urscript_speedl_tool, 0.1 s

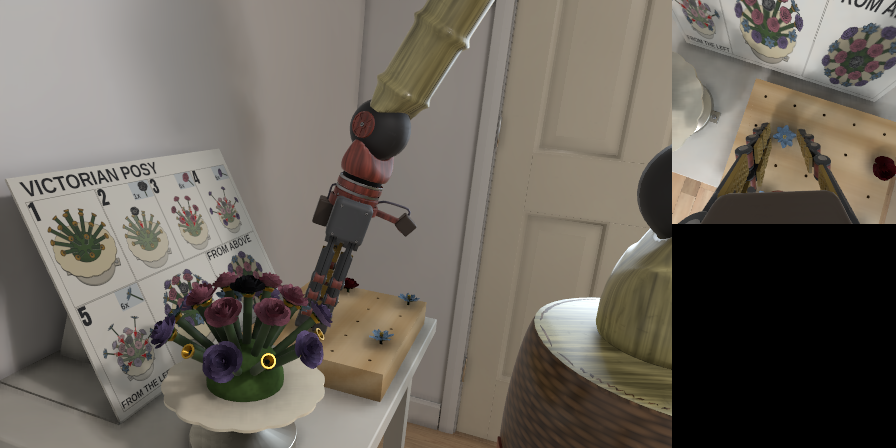R -8 320 734, -26 97 1, 1 0 100, 42. Base. Camera 390, 2 25 97, 100 -7 0

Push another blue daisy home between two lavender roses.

speedl(in_tool([-0.005, 0.000, 0.008, 0.00, 0.00, 0.00]), a=5)
rq_move(173)
set_base([0.000, 0.000, 0.00])
